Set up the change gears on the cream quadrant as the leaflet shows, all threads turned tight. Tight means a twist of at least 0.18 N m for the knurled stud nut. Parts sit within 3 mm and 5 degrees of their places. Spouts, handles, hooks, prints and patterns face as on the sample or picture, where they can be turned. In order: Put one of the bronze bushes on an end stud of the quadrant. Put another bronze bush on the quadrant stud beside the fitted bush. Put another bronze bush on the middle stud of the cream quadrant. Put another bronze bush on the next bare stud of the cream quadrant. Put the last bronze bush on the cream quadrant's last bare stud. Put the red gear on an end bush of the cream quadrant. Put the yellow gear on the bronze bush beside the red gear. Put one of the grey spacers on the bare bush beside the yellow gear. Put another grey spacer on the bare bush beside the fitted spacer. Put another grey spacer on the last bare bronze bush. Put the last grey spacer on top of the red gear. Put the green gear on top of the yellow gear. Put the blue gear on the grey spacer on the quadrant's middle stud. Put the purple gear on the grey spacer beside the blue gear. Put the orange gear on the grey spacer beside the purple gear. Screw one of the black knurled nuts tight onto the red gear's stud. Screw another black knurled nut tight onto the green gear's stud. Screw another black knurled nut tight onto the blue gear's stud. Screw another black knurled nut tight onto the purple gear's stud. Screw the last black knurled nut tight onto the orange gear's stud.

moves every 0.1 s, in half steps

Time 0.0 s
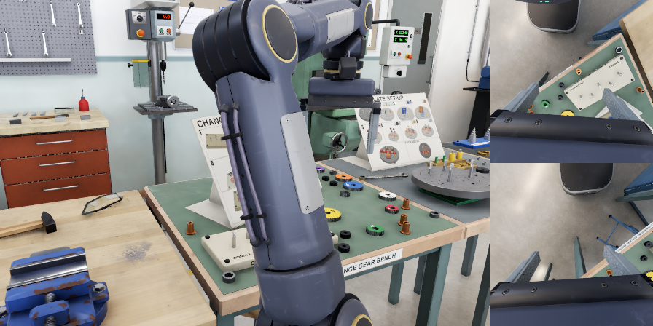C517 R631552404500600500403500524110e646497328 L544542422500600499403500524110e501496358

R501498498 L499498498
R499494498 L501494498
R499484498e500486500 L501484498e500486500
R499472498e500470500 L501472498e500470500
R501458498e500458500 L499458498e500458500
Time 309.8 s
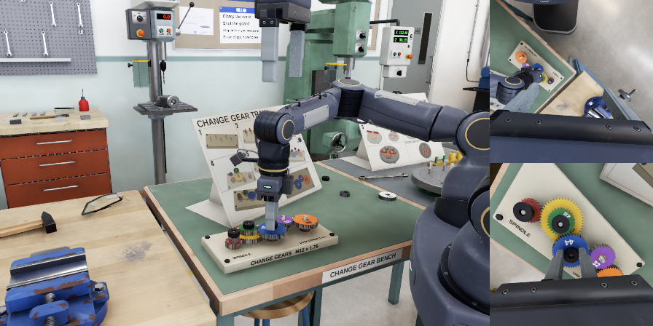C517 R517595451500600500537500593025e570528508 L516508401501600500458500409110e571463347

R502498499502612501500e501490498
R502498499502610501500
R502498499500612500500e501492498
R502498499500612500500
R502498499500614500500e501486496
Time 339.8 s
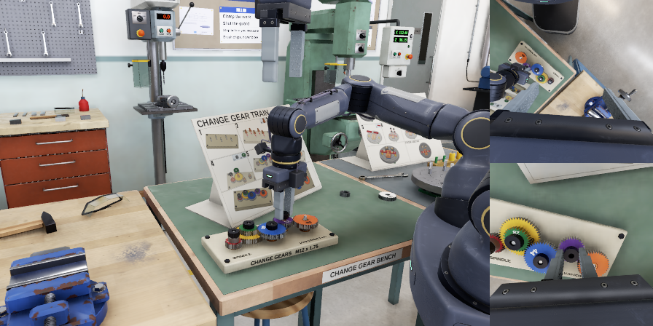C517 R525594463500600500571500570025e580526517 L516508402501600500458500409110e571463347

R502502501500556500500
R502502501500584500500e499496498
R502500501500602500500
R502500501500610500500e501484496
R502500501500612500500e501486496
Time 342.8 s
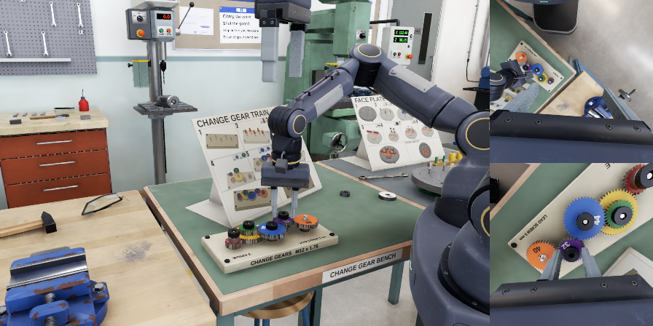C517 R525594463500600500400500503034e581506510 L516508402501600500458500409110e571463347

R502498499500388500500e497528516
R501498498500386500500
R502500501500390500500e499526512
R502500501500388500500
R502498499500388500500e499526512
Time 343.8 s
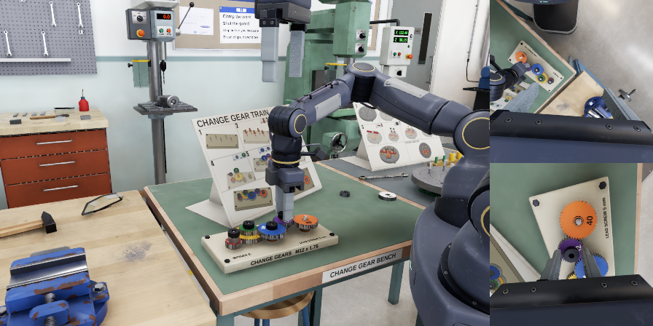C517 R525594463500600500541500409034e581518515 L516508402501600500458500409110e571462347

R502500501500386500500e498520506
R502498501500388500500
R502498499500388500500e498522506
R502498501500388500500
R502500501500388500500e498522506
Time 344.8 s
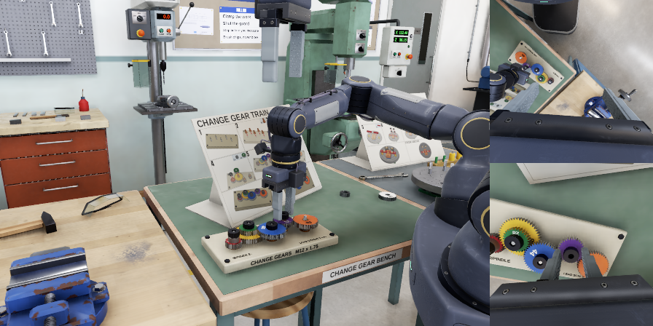C517 R525594463500600500564500577034e580527518 L516508401501600500458500409110e571463347

R502500499500386500500e501516504
R502498501500386500500
R502498499500390500466e498516501
R502498499500408500500
R502500499500426500500
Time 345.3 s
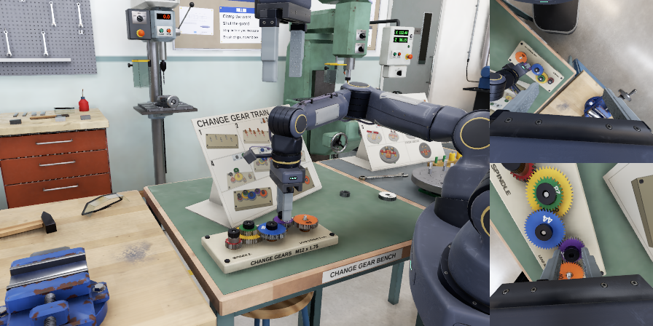C517 R525594463500600500473500596033e580530518 L516508402501600500458500409110e571462347

R502500501500456500500
hold
hold
hold
hold
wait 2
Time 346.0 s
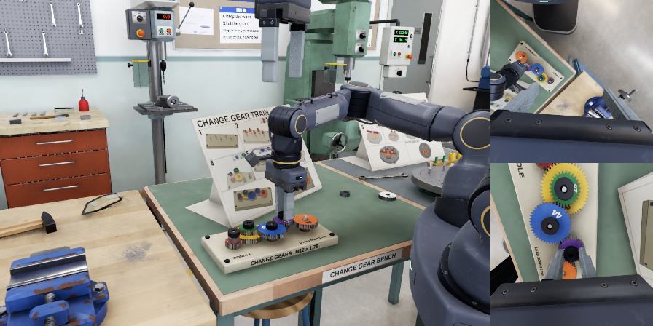C517 R525594463500600500455500589025e580530518 L516508402501600500458500409110e571462347

R501498498500528500500e498506499
R501498498500558500500
R500500500500584500500
R500500500499600502500e501490498
R500500500499610502500
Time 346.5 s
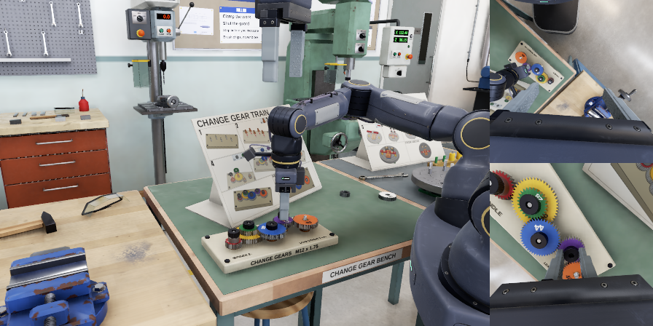C517 R525594463500600500519500598025e580529518 L516508401501600500458500409110e571463347

R502500501500614500500e501490498
R502500501500612500500e501490498
R502500501500612500500e501492498
R502500501502612501500
R502500501502610501500e499486496
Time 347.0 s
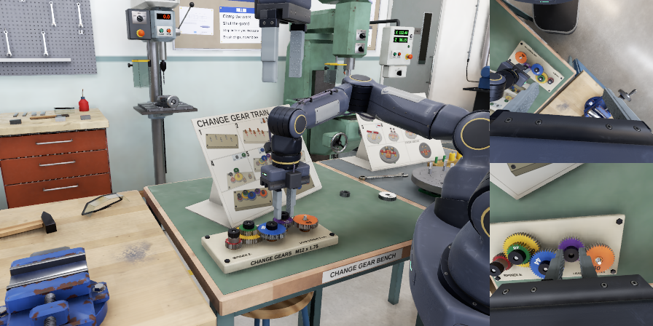C517 R525594462500600500593500536025e580525517 L516508401501600500458500409110e571463348

R502500501502614501500
R502500501500612500500e501490498
R502500501500612500500
R502498501500612500500e501486496
R504498501500612500500
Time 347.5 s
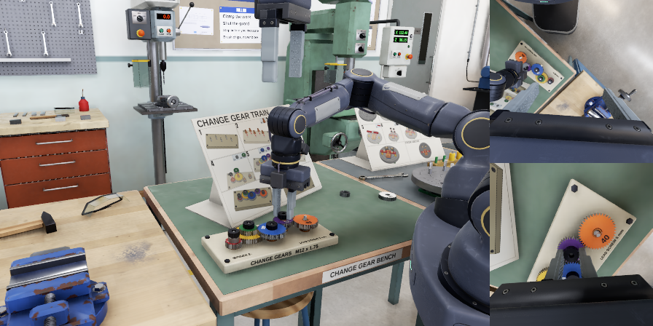C517 R525594462500600500580500440025e580521516 L516508401501600500458500409110e571463347

R504498501500612500500e500484494
R504498501502614499500
R504498501501612498500e500484494
R504498501500612500500
R504498501502612501500e500482492
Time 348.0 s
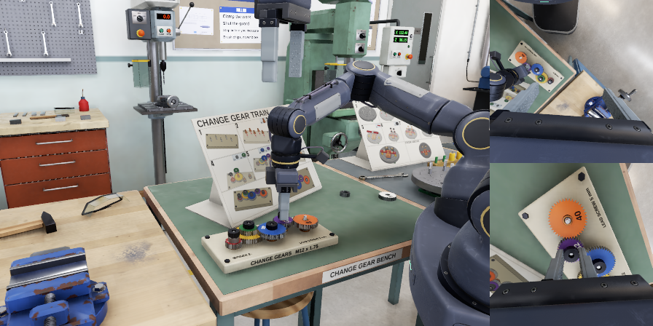C517 R525595463500600500491500400025e581516515 L516508401501600500458500409110e571463347

R504500501500612500500
R504498501500612500500e499482489
R504498499501610498500
R504498499500612500500e499480489
R504498499500612500500
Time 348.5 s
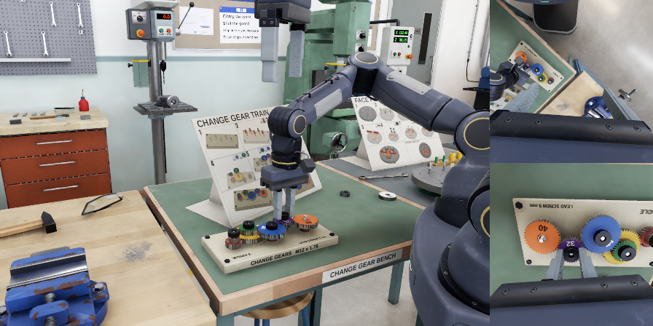C517 R525595463500600500411500454025e581511512 L516508402501600500458500409110e571463347

R502498499500612500500e498478485
R502498499500614500500
R502498499500608500510e498480485
R502498499500594500506
R502498501500574500509
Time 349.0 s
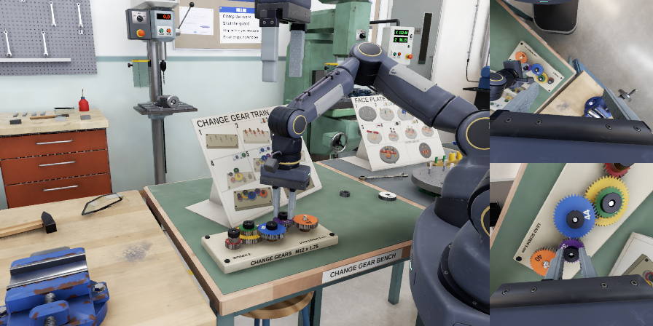C517 R525595463500600500410500544025e581505509 L516508402501600500458500409110e571462347

R502498501500542500500
hold
hold
R502498499500494500500
R502498499500472500500e498512506
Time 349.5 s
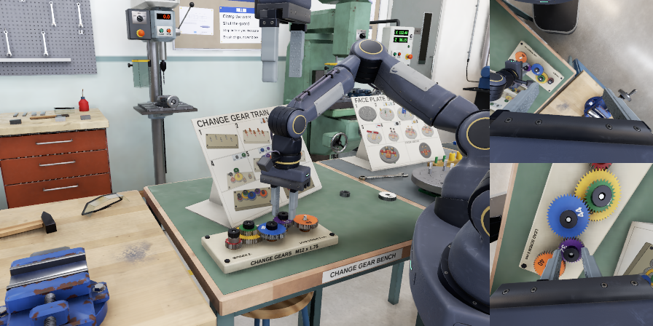C517 R525595463500600500415500552034e581503507 L516508401501600500458500409110e571462347

R502500499500446500500
R502500501500418500500e498524514
R502498501500398500500
R502500501500388500500e497528516
R502500501500390500500
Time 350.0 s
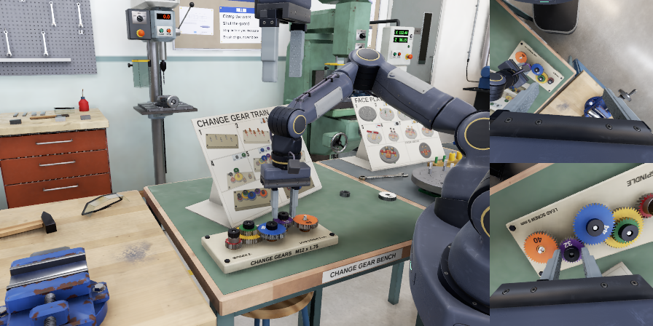C517 R525595463500600500404500472034e581508511 L516508402501600500458500409110e571463347

R501500498500390500500e496528513
R501498498500388500500
R502498499500390500500e499526512
R502498501500386500500
R502500501500388500500e499524510
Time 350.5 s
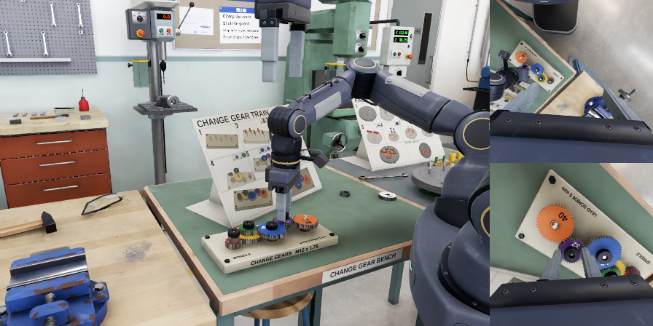C517 R525595463500600500462500407034e581515514 L516508401501600500458500409110e571463347

R502500499500386500500
R502498499500386500500e498522508
R502498499500388500500
R502500501500388500500e498524508
R502498501500388500500
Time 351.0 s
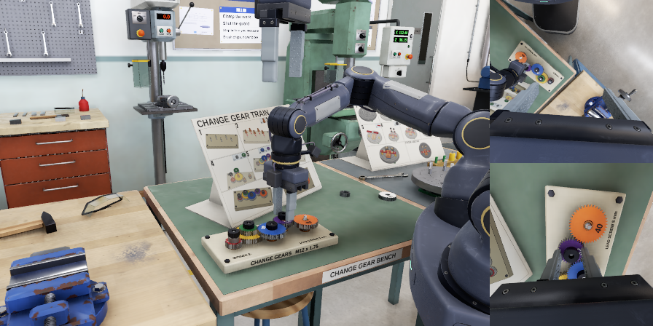C517 R525595463500600500567500426034e580520516 L516508402501600500458500409110e571462347

R502500499500388500500e498522506
R502498499500388500500
R502500501500390500500e500518506
R500498500500388500500
R502500499500388500500e497520503
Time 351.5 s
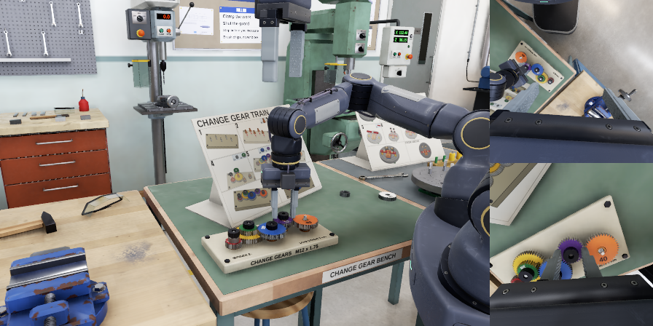C517 R525595463500600500599500517034e580524517 L516508402501600500458500409110e571462347

R501498498500388500500
R502498499500386500500e499518504
R502498501500390500500
R502500501500390500500e501516504
R502498501500390500500
